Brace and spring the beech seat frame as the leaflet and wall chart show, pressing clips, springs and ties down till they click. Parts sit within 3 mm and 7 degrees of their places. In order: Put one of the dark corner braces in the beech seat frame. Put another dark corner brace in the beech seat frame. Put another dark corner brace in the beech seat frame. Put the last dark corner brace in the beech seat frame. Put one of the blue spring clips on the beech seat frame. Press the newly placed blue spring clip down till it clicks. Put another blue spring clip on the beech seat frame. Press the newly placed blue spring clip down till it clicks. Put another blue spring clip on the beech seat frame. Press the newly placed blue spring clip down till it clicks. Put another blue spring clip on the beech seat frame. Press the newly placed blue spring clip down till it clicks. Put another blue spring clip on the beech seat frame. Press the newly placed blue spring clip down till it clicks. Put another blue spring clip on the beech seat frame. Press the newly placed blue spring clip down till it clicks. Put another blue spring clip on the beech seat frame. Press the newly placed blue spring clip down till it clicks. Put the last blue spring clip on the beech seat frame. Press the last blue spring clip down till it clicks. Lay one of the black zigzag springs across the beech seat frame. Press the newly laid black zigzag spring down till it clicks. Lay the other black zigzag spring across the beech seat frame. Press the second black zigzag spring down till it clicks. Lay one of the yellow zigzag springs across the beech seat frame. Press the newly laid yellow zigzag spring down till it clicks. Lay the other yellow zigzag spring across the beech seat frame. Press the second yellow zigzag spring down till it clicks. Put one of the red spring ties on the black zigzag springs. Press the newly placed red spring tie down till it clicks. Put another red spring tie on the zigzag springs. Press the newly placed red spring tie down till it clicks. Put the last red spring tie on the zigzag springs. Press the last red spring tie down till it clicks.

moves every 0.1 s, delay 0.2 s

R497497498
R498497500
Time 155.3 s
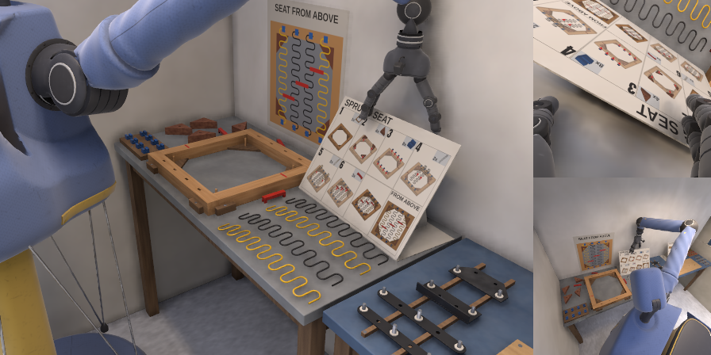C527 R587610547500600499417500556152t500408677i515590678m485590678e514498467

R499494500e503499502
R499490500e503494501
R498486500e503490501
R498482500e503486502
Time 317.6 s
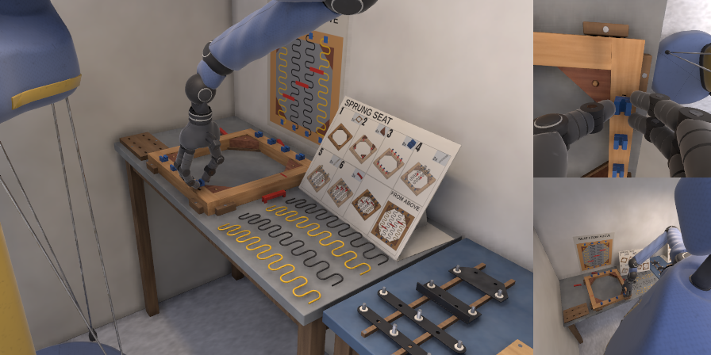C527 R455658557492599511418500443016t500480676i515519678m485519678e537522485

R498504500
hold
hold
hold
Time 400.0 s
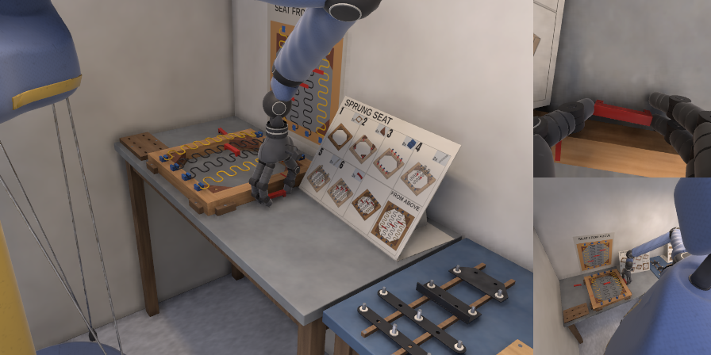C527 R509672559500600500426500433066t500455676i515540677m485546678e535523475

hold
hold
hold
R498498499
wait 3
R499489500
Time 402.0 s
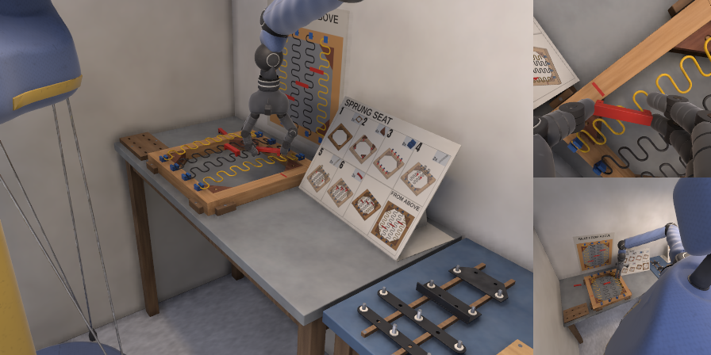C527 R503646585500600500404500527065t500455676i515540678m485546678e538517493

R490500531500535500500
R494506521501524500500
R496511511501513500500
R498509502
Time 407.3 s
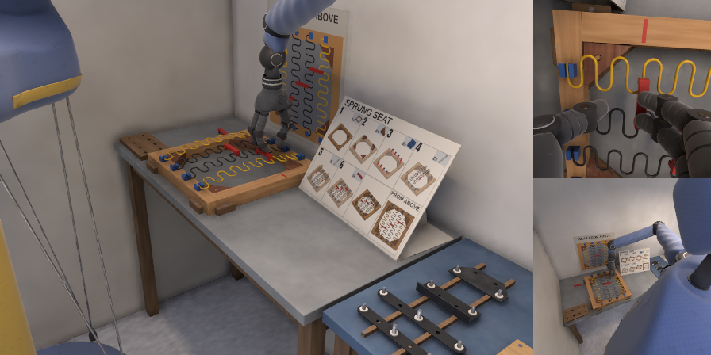C527 R506651604500600499417499444035t500471676i515528678m485528678e537517513

hold
R499497500t500504500i500496500m500495499
R499489500t500505500i500495500m500494500
R497481502i500495500e501491499
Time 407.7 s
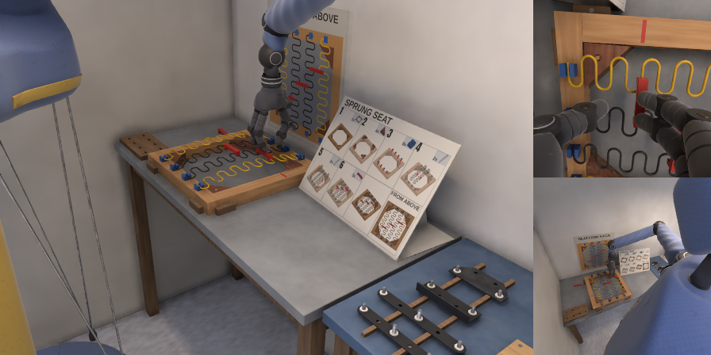C527 R506651604500600500417500444034t500471676i515528678m485528678e537517513

R492478511500501500500i500498500m500499500e500490509
R486481522500502500500t500505499i500496499m500496499e498492522
R479488536500502500500t500501500i500499500m500498500
R472495546500503500500t500504499i500496499m500496499
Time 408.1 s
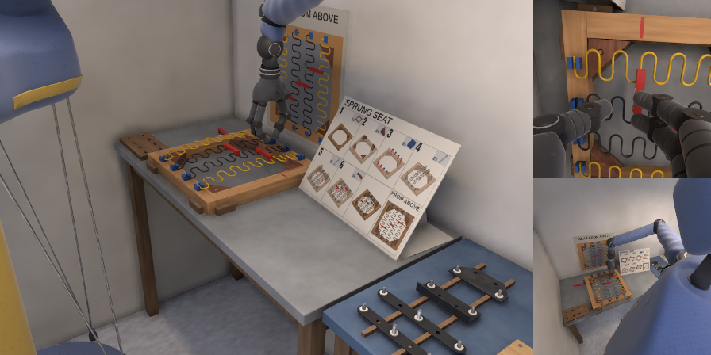C527 R504643609500600500416500445023t500477676i515522678m485522678e537513517

R469499551500503500500t500499500i500500501m500501500
R469499552500503499500
R469498551500503499500t500498501e482506556
R469497552500503500500e480504554
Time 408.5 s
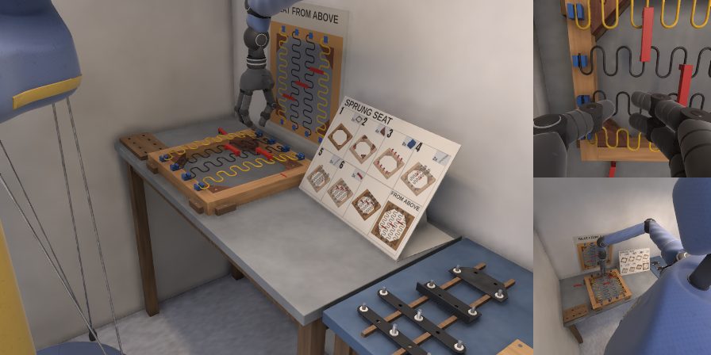C527 R494642627500600500414500448020t500479676i515521678m485520678e534514534

R469497552501503500500i500500499e478504552
R469498552501503500500e476507550
R470499551501503500500e474506549
R470499551501503500500
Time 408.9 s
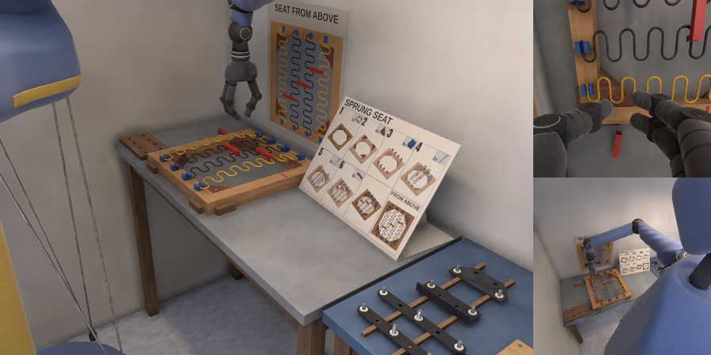C527 R479642653500600500412500453022t500477677i515521678m485522678e523516563

R470502551501503499500
R472508547500503499500
R476518537501503500500
R484526525
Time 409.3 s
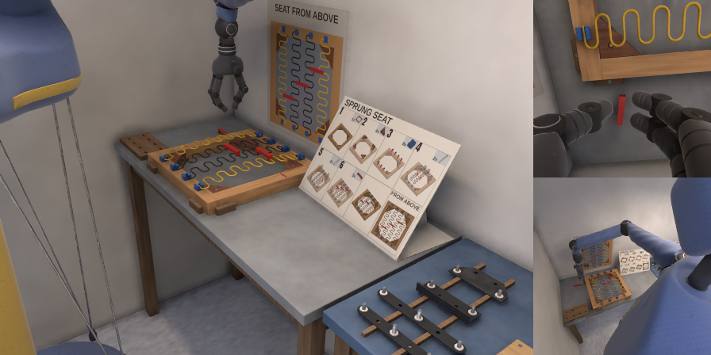C527 R467644676500600499410500457022t500477677i515521678m485522678e509520585

R491532513
R495535506
R498529502
R499522500e493513504
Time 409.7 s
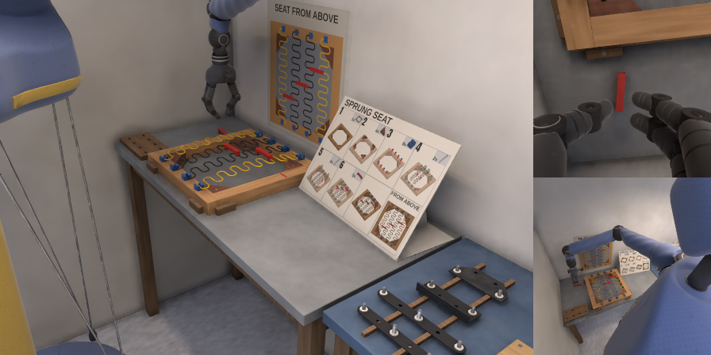C527 R463658683500600500409500458022t500477677i515521678m485522678e501529592

R499511500
hold
hold
hold
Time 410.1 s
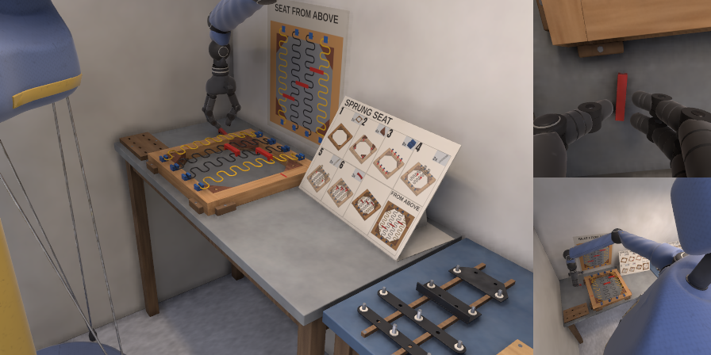C527 R463664684500600500409500458022t500477677i515521678m485522678e500531593

hold
hold
R499504499500501500500
R500510499
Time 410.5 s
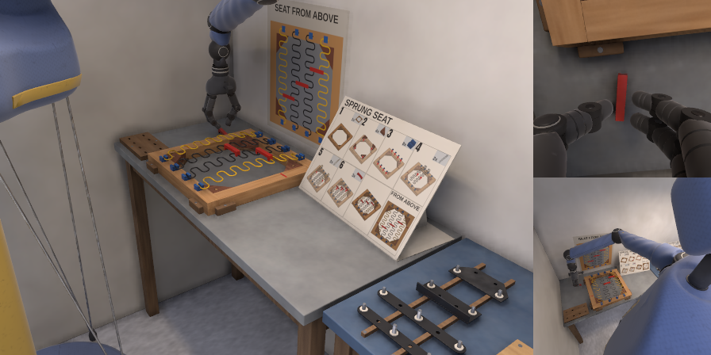C527 R463664684500600501409500458022t500477677i515521678m485522678e500532592

R501512499
R501510500
R500509500
R498508499
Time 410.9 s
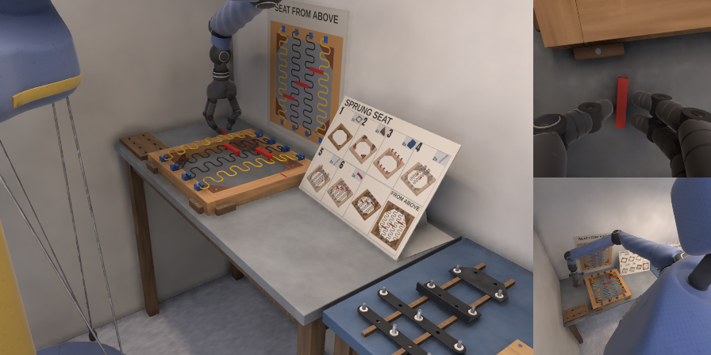C527 R463669683500600500409500459022t500477677i515521678m485522678e499535593

R498505499
hold
hold
Rt500504500i500497500m500497500
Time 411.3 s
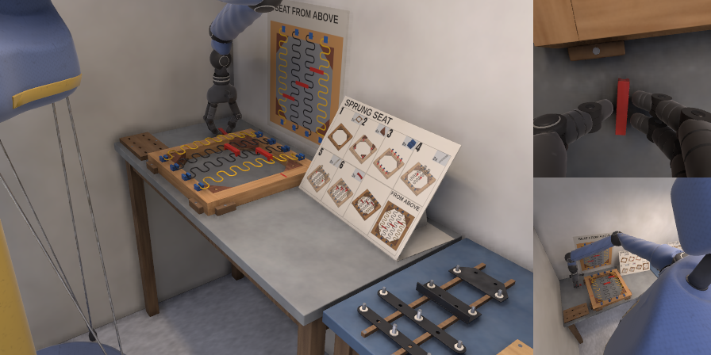C527 R463672683500600501409500459022t500477677i515521678m485522678e498536593

Rt500505500i500496500m500496500
Rt500505500m500496500
Rt500505500i500496500m500496500
Rt500505500i500496500m500496500
Rt500501500i500496500m500496500
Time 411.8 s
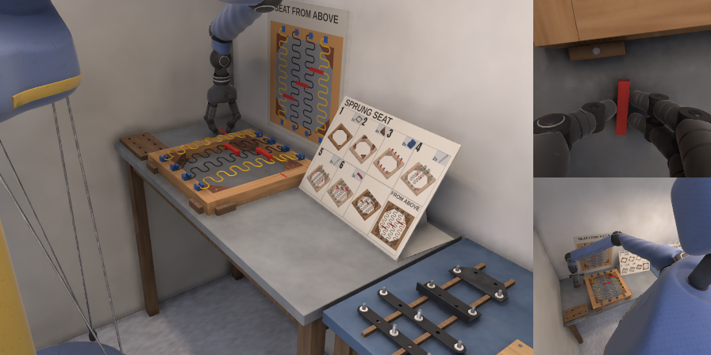C527 R463672683500600501409500459013t500482677i515518678m485518678e498536593

Rt500503498i500499499m500499499
Rt500507497i500496498m500496498
Rt500511495i500494497m500494497
Rt500510496
Ri500493498m500493498
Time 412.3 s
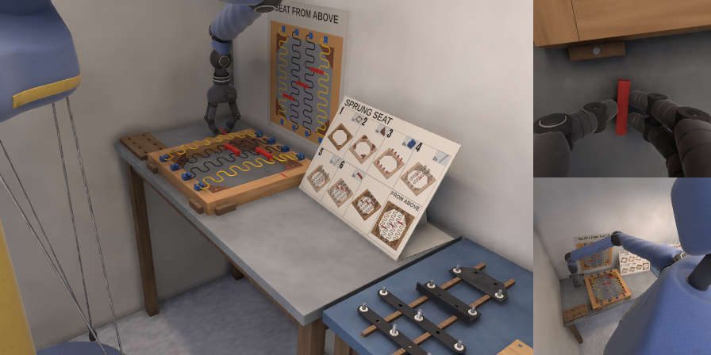C527 R463672683500600501409500459011t500484677i515517678m485517678e498536593

hold
hold
R499489500
R499478499
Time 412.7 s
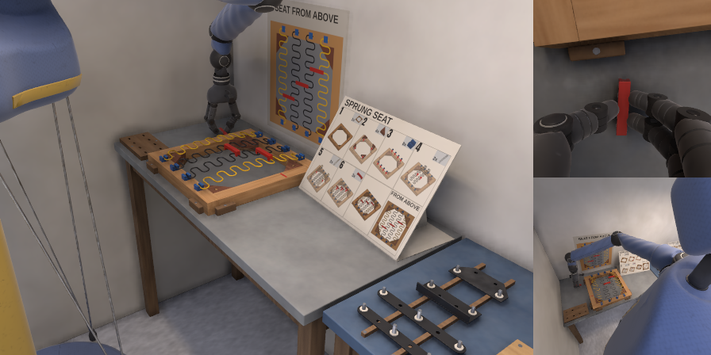C527 R463672683500600501409500459010t500485676i515517678m485517678e498536593

R499463498
R498453496
R496449486499499500500e513470494
R493453472499498500500
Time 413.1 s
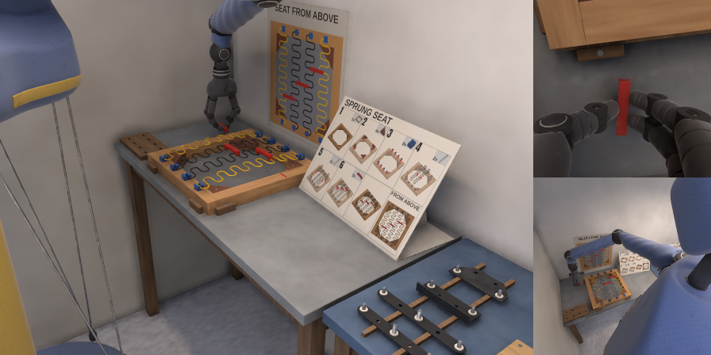C527 R463660683500600501409501459010t500485676i515516678m485517678e503529590

R491467457499497500500
R490483445499496500500
R489493438499495500500
R488498438499495500500e522500466
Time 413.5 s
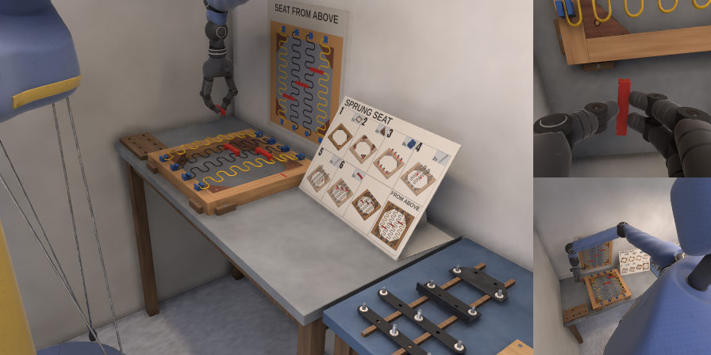C527 R461644669500600501410501456010t500485676i515516678m485517678e513520579

R488500437498496500500e520499467
R487500438498496500500e518492470
R487500437499495500500e516483473
R488500439499495501500e514490472
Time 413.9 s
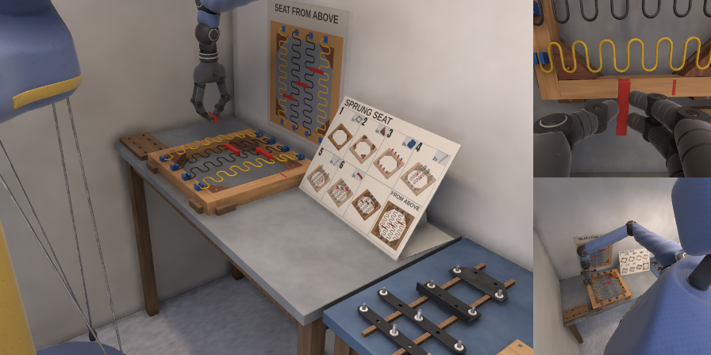C527 R457643645501600501413501451010t500485676i515516678m485517678e520519568

R490504447498496501500e513503472
R492510458498497501500e509509478
R495516475
R497518490
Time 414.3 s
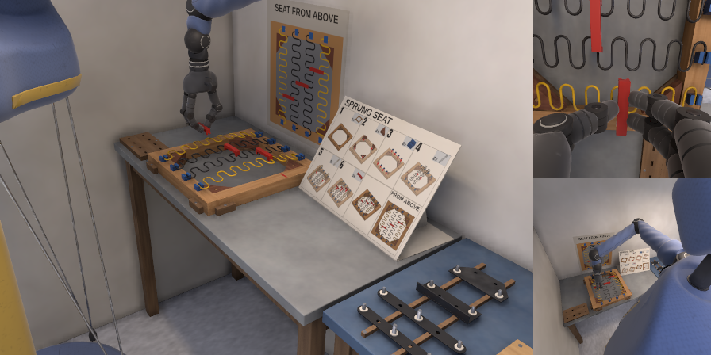C527 R452644620501600501416501445010t500485676i515516678m485517678e526516556

R497511497
hold
hold
hold
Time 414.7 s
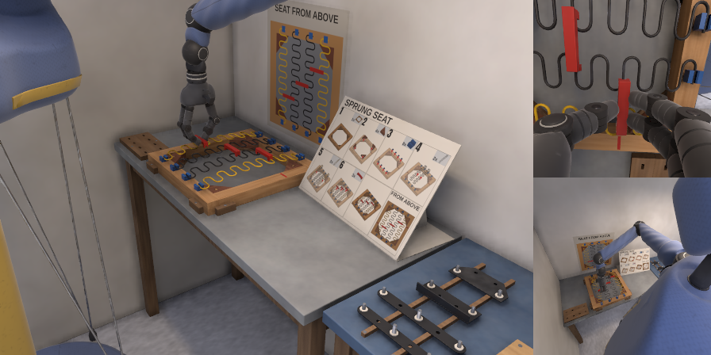C527 R451650613500600499417500444010t500485676i515516678m485517678e527520553

R500504500
R500509501
R499510500
R499508499t500506498i500494498m500494498
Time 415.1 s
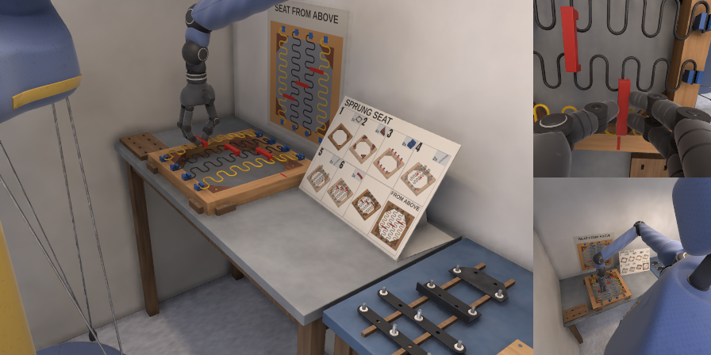C527 R451652613500600499417500444010t500485676i515516678m485517678e527521553

R499504499t500502499i500498499m500498499
Rt500499500i500501500m500501500
R499499500t500498500i500502500m500502500
Rt500497500i500504500m500504500
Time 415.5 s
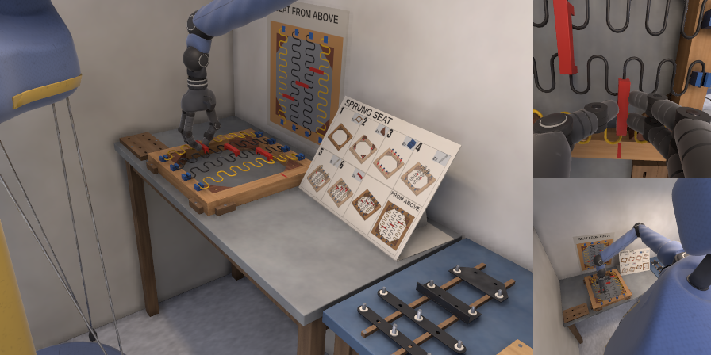C527 R451655613500600499417500444011t500484676i515517678m485517678e527523553

Rt500497500i500504500m500504500
Rt500496500i500502500m500502500
Ri500501500m500501500
Rt500498500
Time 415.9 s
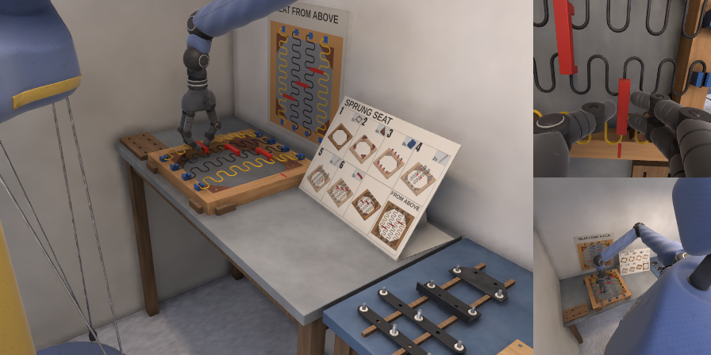C527 R451655613500600499417500444018t500480676i515521678m485521678e527523553

hold
Rt500499500
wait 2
R498492499
R499486500
R501486502
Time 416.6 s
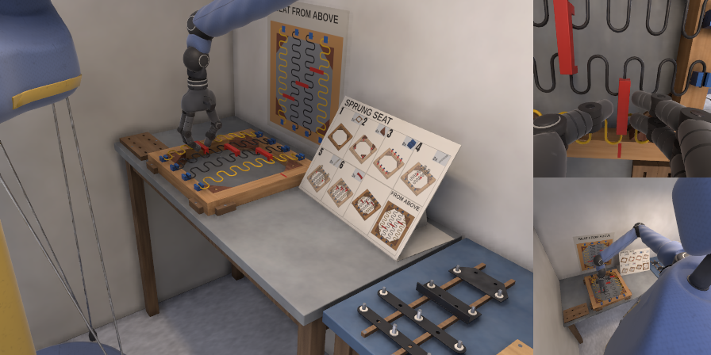C527 R451655613500600499417500444021t500477677i515521678m485521678e527523553

R503489503
R507493506
R509496507
R505498505e501495499
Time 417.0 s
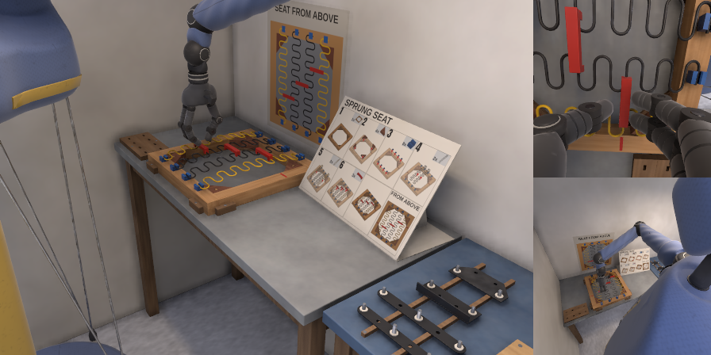C527 R453650614500600500417500444021t500477677i515521678m485521678e528520552

R501498502501500499500e501496499
hold
R498499498500500500500
hold
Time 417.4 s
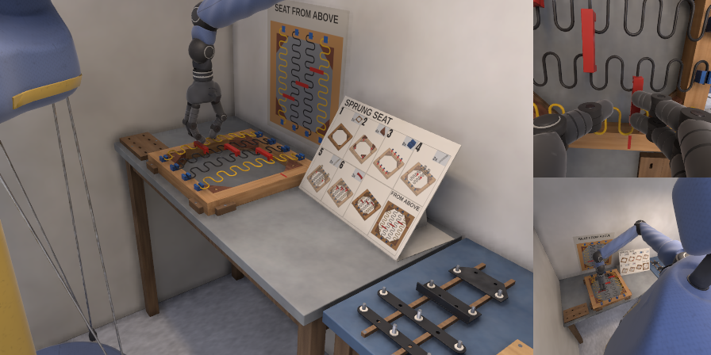C527 R455649616500600500417501444022t500477677i515521678m485521678e528518552

R499500500
R499503500
R498507499
R498507499
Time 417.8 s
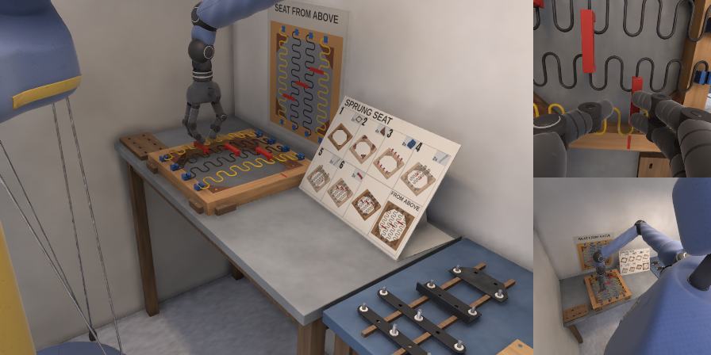C527 R455650616500600500417500444022t500477677i515521678m485521678e528519552

R499506500
R499507500
R500509500i500501501m500501501
Ri500502502
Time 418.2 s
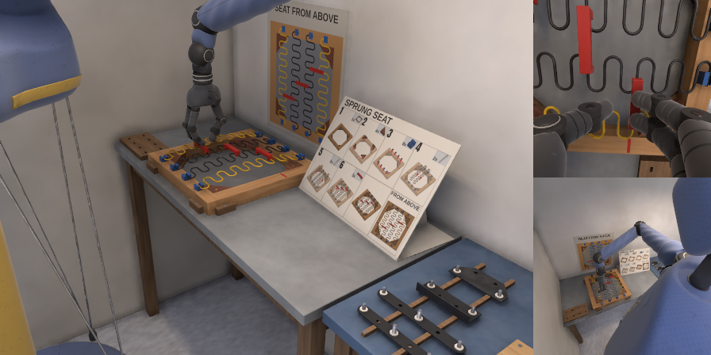C527 R455652616500600500417500444021t500477677i515520677m485521677e528520552

R500507501i500503502m500502502
R500501501m500503502
R500495500i500503503m500503503
R499495500
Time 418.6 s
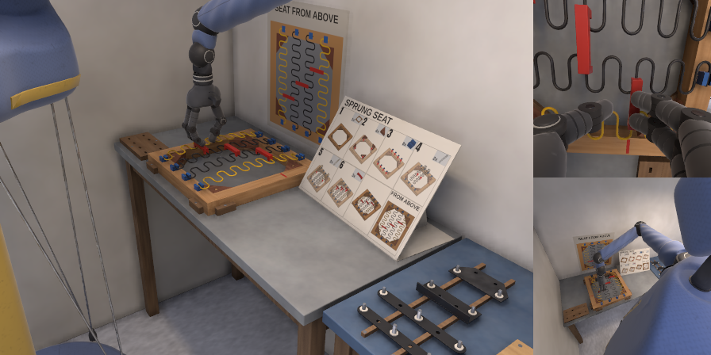C527 R455652616499600499417499444021t500477677i515520677m485520677e528521552

Ri500501501m500501501
Ri500499499m500499499
hold
R499497499i500499499m500499499
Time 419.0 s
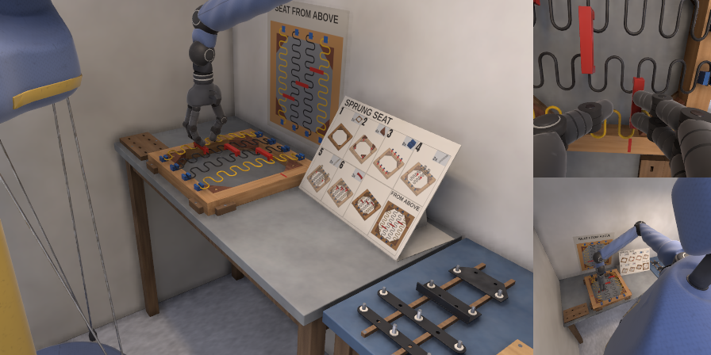C527 R455652616500600500417500444024t500477677i515523679m485523679e528520552

R499491499
R499482499t500496500i500504500m500504500
R499473496t500487500i500512500m500512500
R498466491t500482500i500518500m500518500e506478490
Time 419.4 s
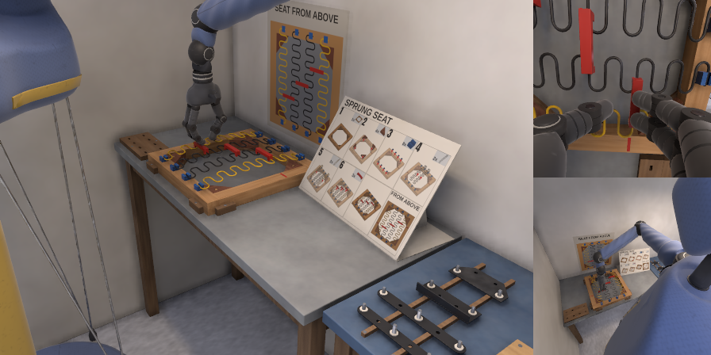C527 R455650616500600500417500444022t500477677i515522678m485522678e528519551

R499459485t500485500e507472486
R498453481t500492500
R499453481
R499458483
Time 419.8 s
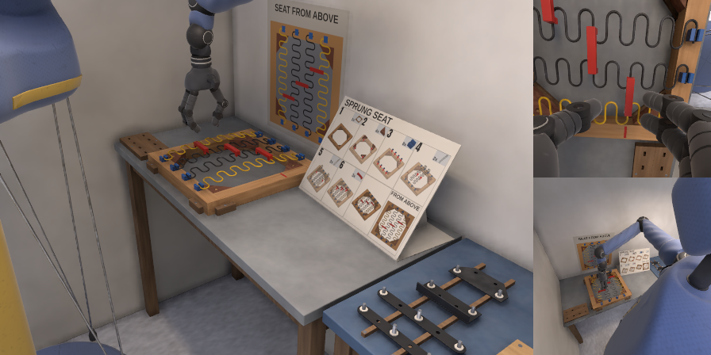C527 R455636612500600501417501444054t500461677i515537678m485537678e530510547

R499469488e502472490
R498480492e500470496
R498489496e499482498
Re501494496
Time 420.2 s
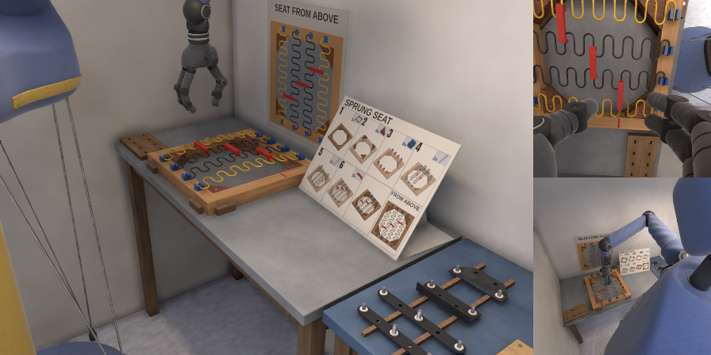C527 R455618605500600501417501444059t500458677i515540678m485540678e532495541

hold
hold
hold
hold
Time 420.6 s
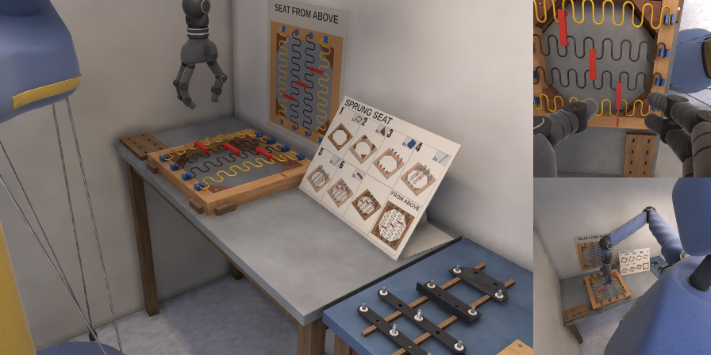C527 R455616604500600500417500444060t500458677i515540678m485540678e532493541

hold
R498499500
hold
hold
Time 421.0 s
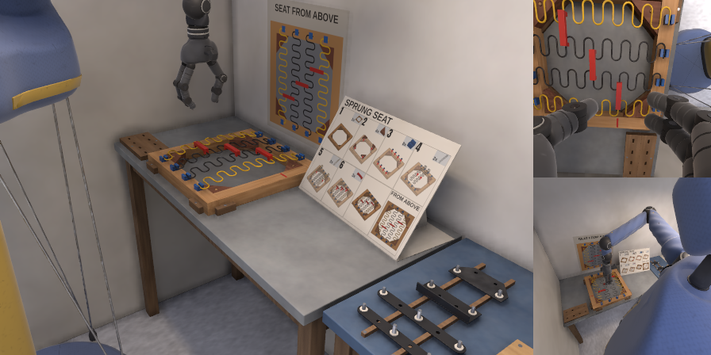C527 R455616604500600500417500444060t500458677i515540678m485540678e532493541

hold
hold
hold
hold
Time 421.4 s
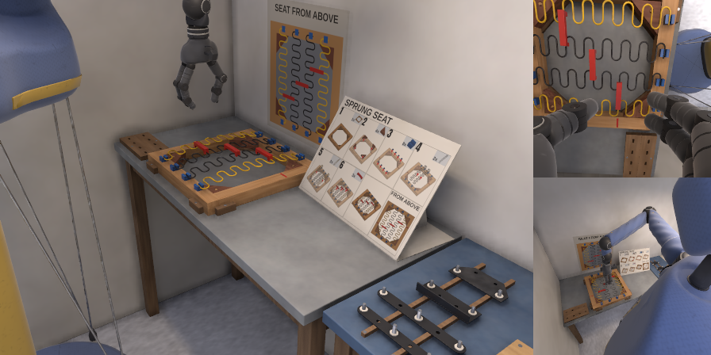C527 R455616604500600500417500444060t500458677i515540678m485540678e532493541

hold
hold
hold
hold
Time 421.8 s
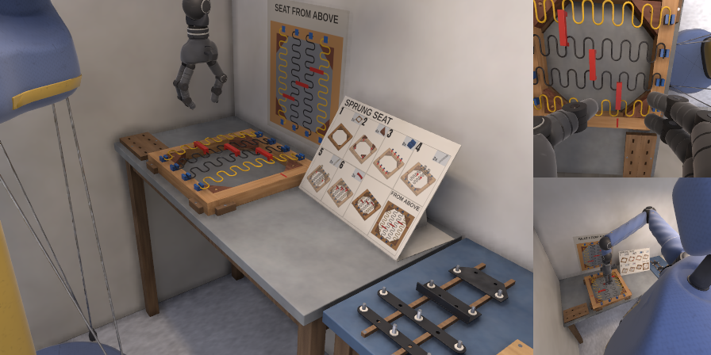C527 R455616604500600500417500444060t500458677i515540678m485540678e532493541

done
